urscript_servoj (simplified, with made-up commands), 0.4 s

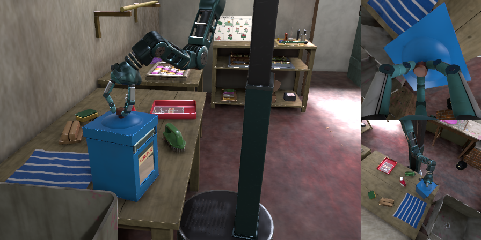R joints -73 28 88 -35 -75 -133, 311 496 1053, 16 20 -97, -89 -39 -23, 27, tips 0 -22 152, 19 11 152, -19 11 152. Torso joints 823. Base. Camera -139 1359 1431, 25 -88 -40, -96 -27 -1
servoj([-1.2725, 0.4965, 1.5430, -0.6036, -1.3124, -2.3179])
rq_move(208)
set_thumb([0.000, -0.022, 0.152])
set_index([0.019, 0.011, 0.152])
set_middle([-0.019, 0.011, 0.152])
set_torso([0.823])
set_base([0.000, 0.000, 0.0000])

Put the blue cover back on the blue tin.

servoj([-1.2708, 0.4863, 1.5176, -0.6047, -1.2850, -2.2981])
rq_move(233)
set_thumb([0.000, -0.007, 0.144])
set_index([-0.005, 0.002, 0.139])
set_middle([-0.001, 0.002, 0.143])
set_base([0.000, 0.000, 0.0004])
